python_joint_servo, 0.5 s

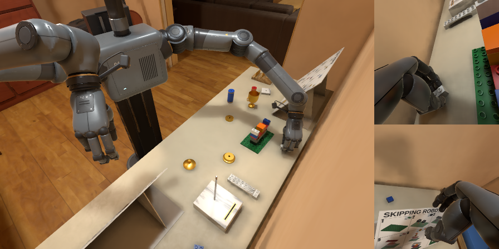R joints 117 91 -89 111 -94 85 -113, 514 -225 1166, 1 0 -100, 91 -40 1, 44, tips 17 17 123, 26 77 124, 6 77 125, -13 40 66. L joints 60 70 -83 60 142 -44 -70, 625 435 781, 2 -3 -100, -70 71 -4, 16, tips 17 -30 123, 25 -65 124, 6 -60 125, -13 -40 67. Torso joints 619. Base. Camera 865 -223 1512, -61 36 -70, 56 83 -6
right.servo_j([2.038, 1.581, -1.549, 1.940, -1.637, 1.490, -1.969])
right.gripper.move(0.044)
right.move_thumb(0.017, 0.017, 0.123)
right.move_index(0.026, 0.077, 0.124)
right.move_middle(0.006, 0.077, 0.125)
right.move_ring(-0.013, 0.040, 0.066)
left.servo_j([1.054, 1.215, -1.447, 1.039, 2.483, -0.765, -1.224])
left.gripper.move(0.016)
left.move_thumb(0.017, -0.030, 0.123)
left.move_index(0.025, -0.065, 0.124)
left.move_middle(0.006, -0.060, 0.125)
left.move_ring(-0.013, -0.040, 0.067)
torso.move(0.619)
base.move(0.000, 0.000, 0.000)

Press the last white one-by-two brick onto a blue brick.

right.move_thumb(0.017, 0.016, 0.123)
right.move_index(0.027, 0.077, 0.124)
right.move_middle(0.006, 0.078, 0.124)
right.move_ring(-0.013, 0.041, 0.066)
left.gripper.move(0.013)
left.move_thumb(0.017, -0.028, 0.123)
left.move_index(0.024, -0.056, 0.125)
left.move_middle(0.006, -0.059, 0.124)
left.move_ring(-0.013, -0.040, 0.066)
